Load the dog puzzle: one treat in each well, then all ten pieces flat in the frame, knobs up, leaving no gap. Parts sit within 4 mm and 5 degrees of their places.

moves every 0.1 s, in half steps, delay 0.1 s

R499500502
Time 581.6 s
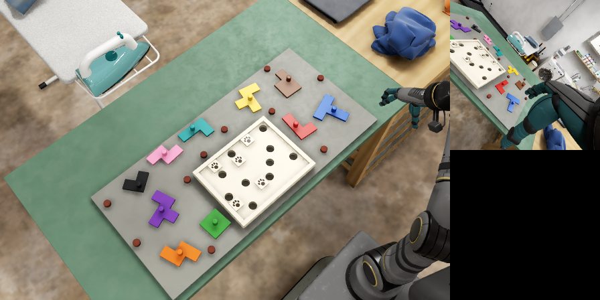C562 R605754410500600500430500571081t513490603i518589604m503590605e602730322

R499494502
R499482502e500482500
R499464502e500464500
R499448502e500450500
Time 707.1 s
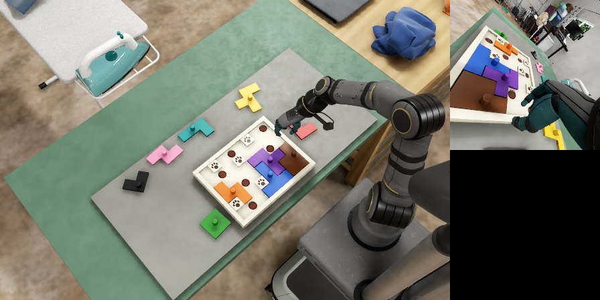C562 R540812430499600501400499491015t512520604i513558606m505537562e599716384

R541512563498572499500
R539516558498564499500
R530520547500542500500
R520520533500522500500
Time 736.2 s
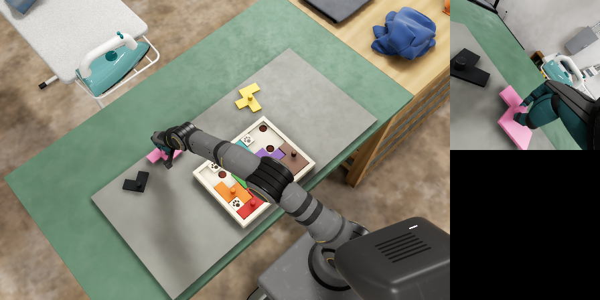C562 R445819419500600500421500562004t513527604i513550605m505537557e520740358

R587442507500502500500
R612452508500504500500m500500498
R633462509
R643470510498506499500
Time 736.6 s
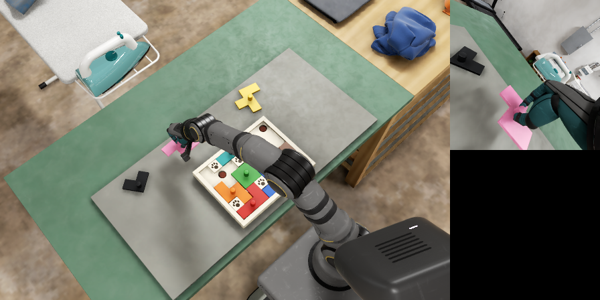C562 R461810420500600501422499563004t513527604i513550605m505537555e530729357

R647474510m500501498
R647474510499506497500
R647474510
R647474510499504497500
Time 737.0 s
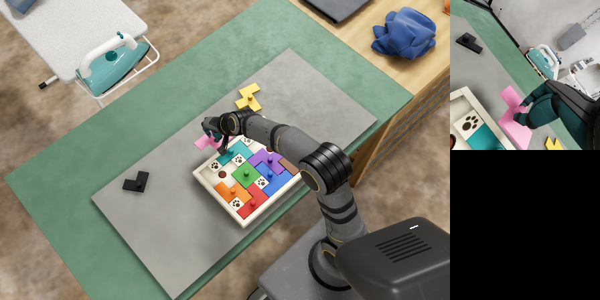C562 R487805422500600501424499565005t513527604i513550605m505538553e547718355

R643478510498504499500
R633486509498504499500
R614500509
R595518506
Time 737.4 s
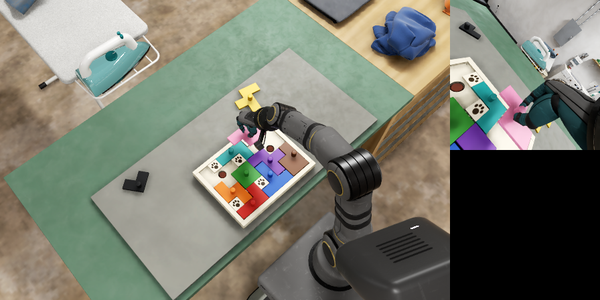C562 R511801424500600500426500567005t513527604i513550605m505538553e560713349

R570538506500502500500
R549552505
R527552503499502497500
R513542500
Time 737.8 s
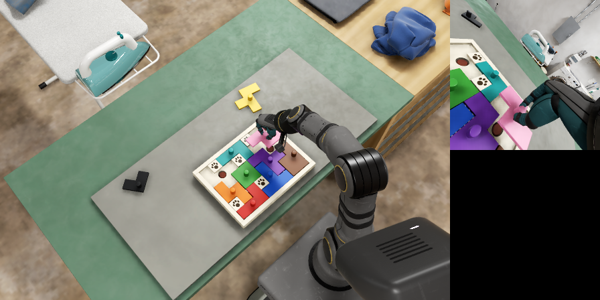C562 R523808425500600500426500568005t513527604i513550605m505538553e563713350

R504528501e493506514
R502516501
R500508500
R500504500
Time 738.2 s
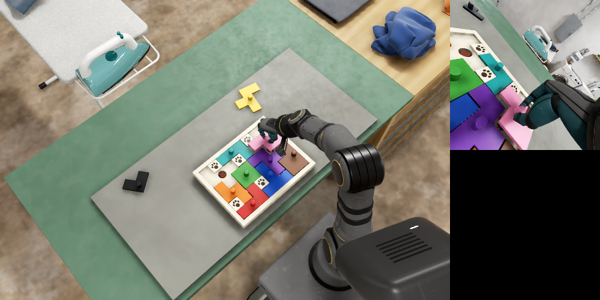C562 R524813425501600500427501568005t513527604i513550605m505538553e563714353

hold
hold
hold
R499506502501498503500
R499510502503496503500
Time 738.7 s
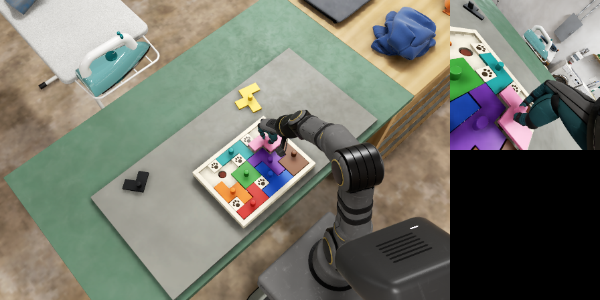C562 R524814425501600500427501568005t513527604i513550605m505538553e562715353

R499514502
R500514500
R500512500500498500500
R500508500
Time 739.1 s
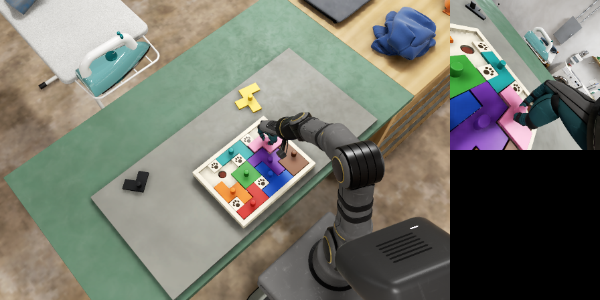C562 R524816425500600501426499567005t513527604i513550605m505538553e563715355

hold
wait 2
R500502500
R501506498500502500500t501510497i501491497
Rt500503499i500497499
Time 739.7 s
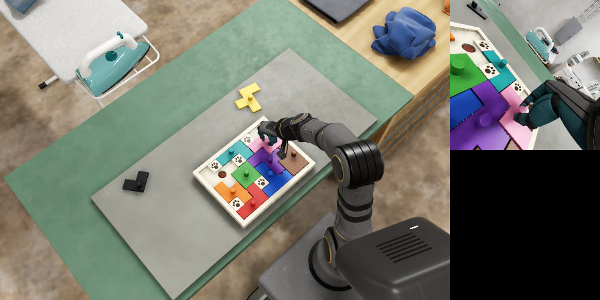C562 R524817425499600501425499566005t513527604i513550605m505538553e563716356

R500504500t500499500i500501500
Rt500499500i500501500
R499502502t500498500i500502500
Rt500498500i500502500
Rt500495500i500506500m500500501
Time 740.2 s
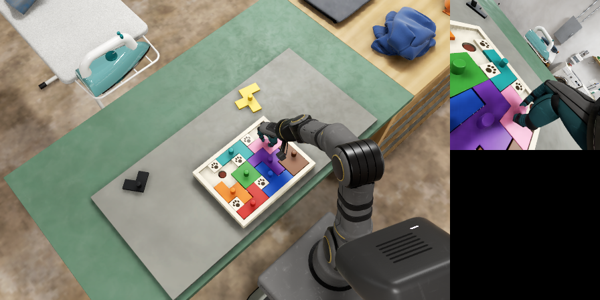C562 R524818425500600501426499567008t513525604i513552606m505538553e563716357

Rm500501503
R500500500m500499504
R500498500t500499500m500500505
R500484500m500500505
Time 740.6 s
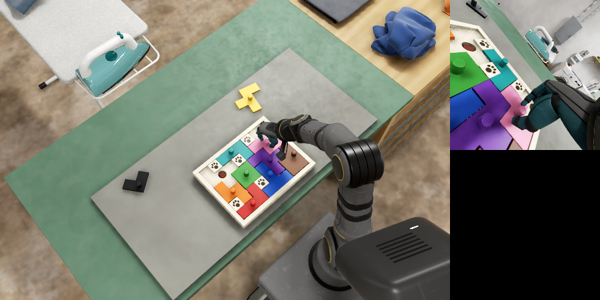C562 R524818425500600501426499567015t513521604i513558606m505538555e563716357

R499468502m500500503
R498460512m500500502
R492462529500502500500
R485476560500512500500m500500501
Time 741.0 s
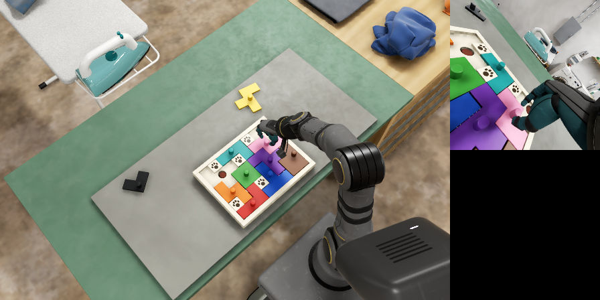C562 R524814425499600501426499567015t512520604i513558606m505538560e563715354

R478488592500524500500m500500501
R471502619498536499500
R468508633500544500500m500500501
R465514634500546500500
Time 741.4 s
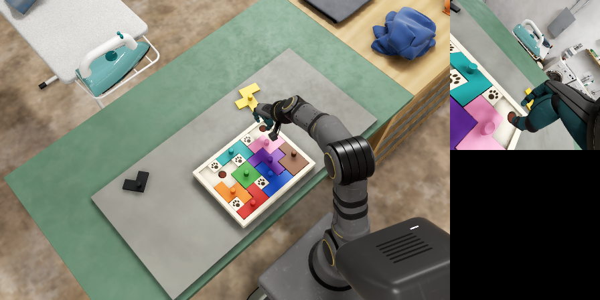C562 R521811439500600500434500576015t512520604i513558606m505538561e558718361

R467514628502542501500m500499501
R471516611502534501500
R477518589502526501500
R484520562502516501500
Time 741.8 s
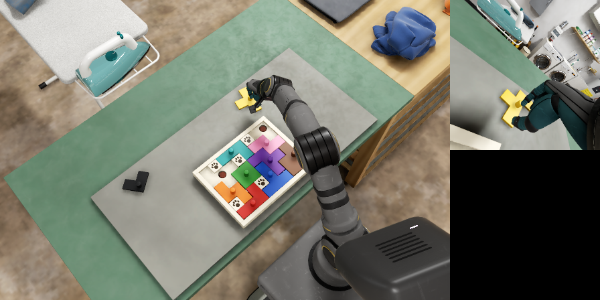C562 R515813462500600499456500590015t512520604i513558606m505537562e544731372

R490520539
R495516520
R499512508
R499508502
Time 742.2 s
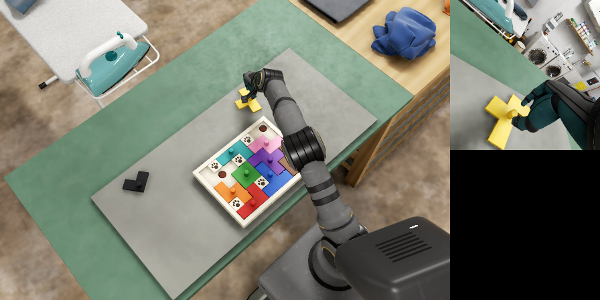C562 R512817471500600500462500593015t512520604i513558606m506537562e540739377

hold
hold
R502500501
hold
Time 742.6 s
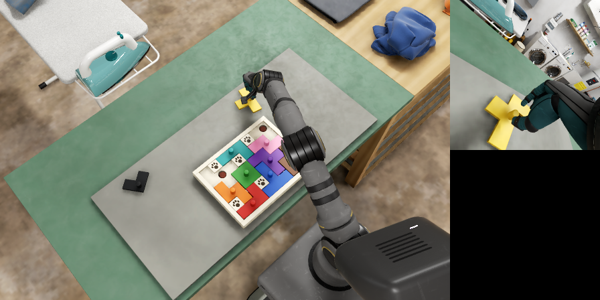C562 R512818471499600500462500593015t512520604i513558606m506537562e540740377

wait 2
R500510500
R503520499
R503526499
R503522499t500503500i500497500
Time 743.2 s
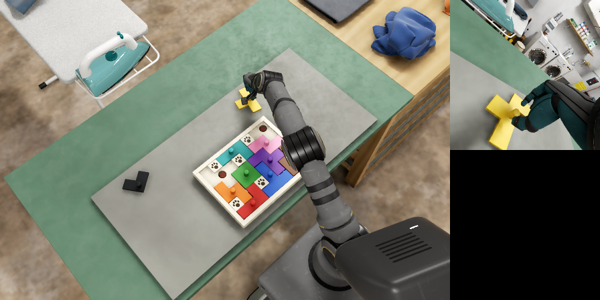C562 R512820471499600500462500593015t512520604i513558606m506537562e540740378

R500516500t500505500i500494500
R500510500t500505500
Rt500504500i500494500
Rt500504500i500494500
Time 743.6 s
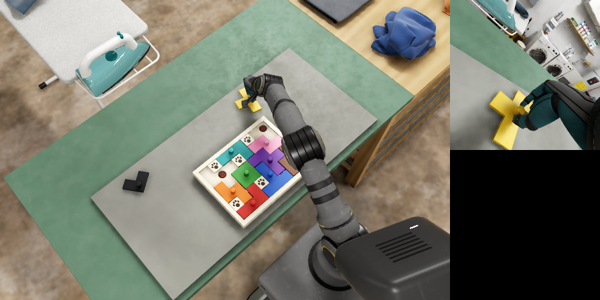C562 R513823471499600500462500593009t513524604i513554606m506537562e540742379

R500500500t500504500i500494500
Ri501496498
Rt501507497i502491496m500500498
Rt501512496i502488495m500500497
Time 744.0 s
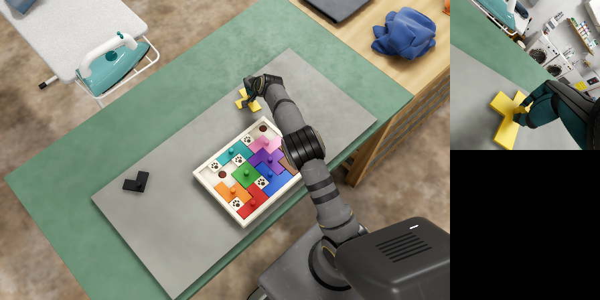C562 R513823471499600500462500593005t513526605i513551606m505537562e540742379

Rt501512496
R500496500t501513496m500500497
R499482497
R497464490m500500497
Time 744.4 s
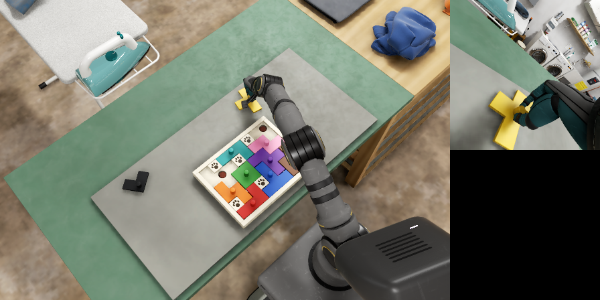C562 R512823471499600500462500593004t513526604i513550605m506537559e540742379

R491446471500490500500
R485440448500476500500
R477446428500454500500i502488496m500500498e538438465
R473458414500434500500
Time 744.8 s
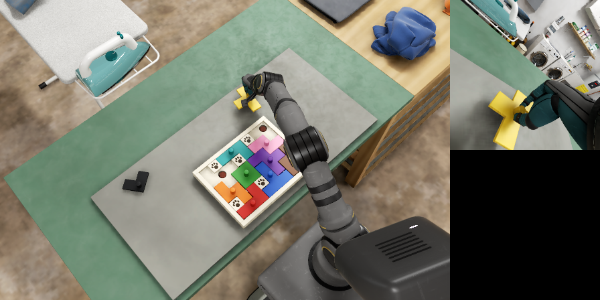C562 R511815466499600500457499590004t512527604i513550605m506537556e542735375

R470468406500422500500
R468474404500418500500t502512496m500501498
R467478401498418499500
R467480401498418499500
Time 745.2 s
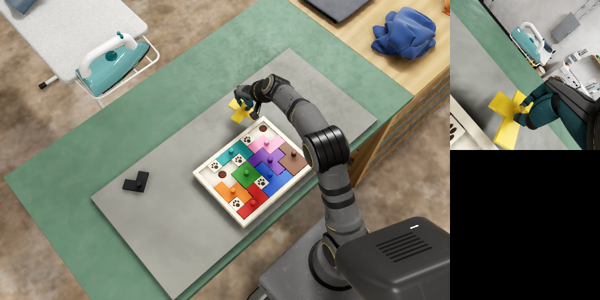C562 R506809450500600501423499564004t512527604i513550605m506537554e551726370

R467482401497420501500
R468482404497420501500
R467482401497418501500
R467480401498418499500
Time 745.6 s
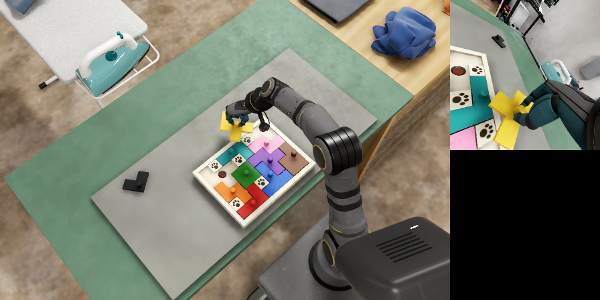C562 R500806432500600500402500519005t513527604i513550605m506538553e556723367

R467482401498418499500
R469486402498420499500
R470498406497428501500
R471512413497438501500
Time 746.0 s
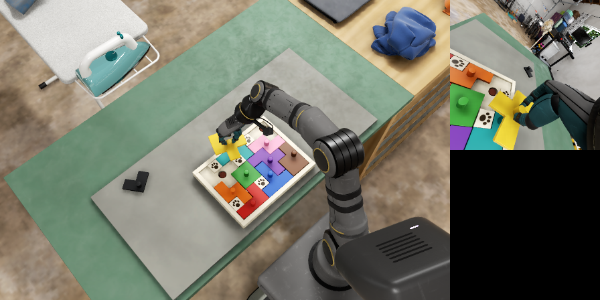C562 R495802415500600500405500469005t513527604i513550605m506538553e555722365

R476532430498458499500
R484546450498478499500
R491548471
R496540486
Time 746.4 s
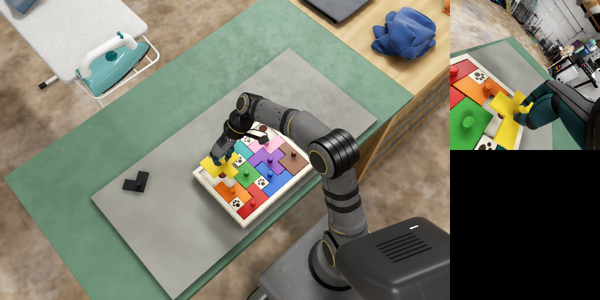C562 R490807401500600500418500443005t513527604i513550605m506538553e553722366

R499526496
R500516500
R499508502
hold
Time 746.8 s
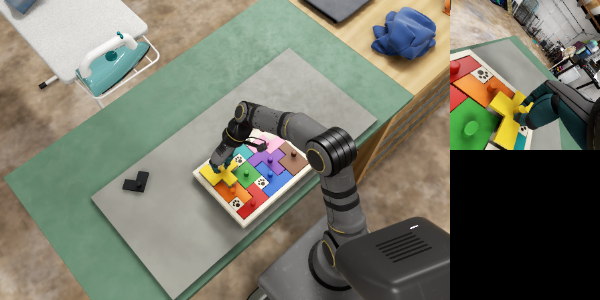C562 R490813399500600499418499443005t513527604i513550605m506538553e552724367

hold
R502500501
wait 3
R499506502499502504500
R501512504496502505500
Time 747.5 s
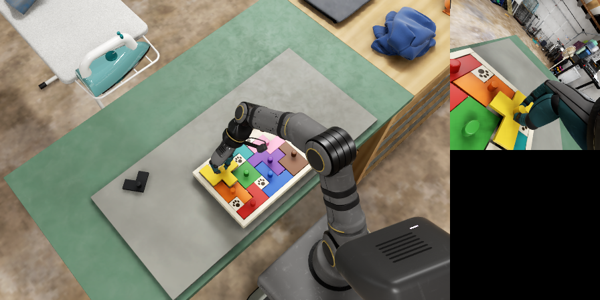C562 R490814399500600499418499443005t513527604i513550605m506538553e552724368

R501516504496502505500
R499514502
R500510500
R500506500e492502499
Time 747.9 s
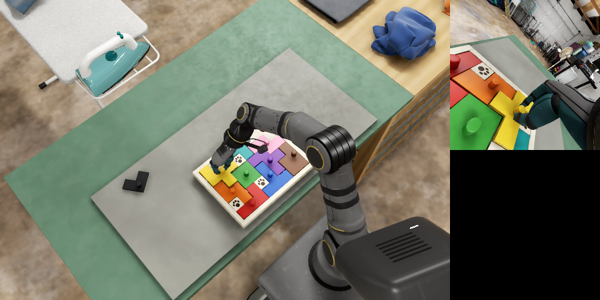C562 R490816400497600497417496444005t513527604i513550605m506538553e552725369

hold
R500500500
hold
hold
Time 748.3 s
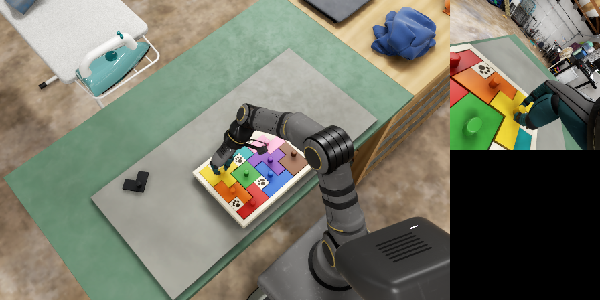C562 R490817400497600497417496444005t513527604i513550605m506538553e551726369

R502502501
R502504501t500509498i501491497
R500506500t500503499i500497499
R500504500t500499500i500501500
Rt500499500i500501500
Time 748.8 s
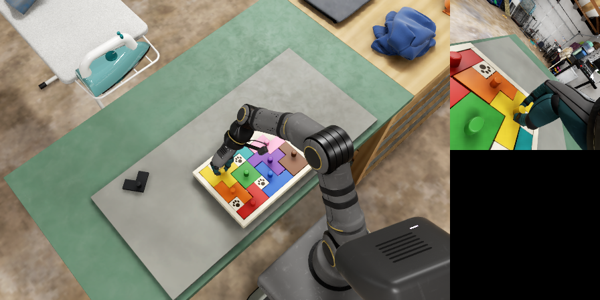C562 R490818400497600497417496444005t513526604i513550605m506538553e551726370

R500502500t501499500i500502500
Rt501498500i500502500
Rt500495500i499506500m500500501
Rt500495500i500506500m500501503
